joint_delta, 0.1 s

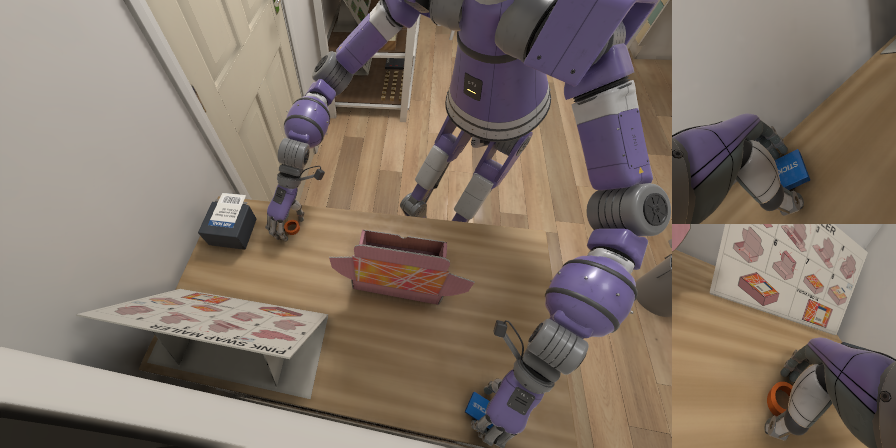R joints 57 32 -50 80 38 -49 26, 579 -144 15, 0 11 -99, 98 22 2, 62, tips 15 9 124, 21 85 126, 4 85 125, -13 85 122. L joints 41 50 -20 65 49 -39 17, 544 493 17, 10 -8 -99, -94 -34 -7, 59, tips 15 -9 124, 21 -83 126, 4 -83 125, -12 -83 122. Torso joints 479. Base. Camera 743 377 828, -28 -46 -84, -76 64 -10

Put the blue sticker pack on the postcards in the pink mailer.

R502498500498501499499490t501505500i500495500m500496500r500495500 L499497499495499508497481t500495500i500505500m500505500r500505500 B500500500
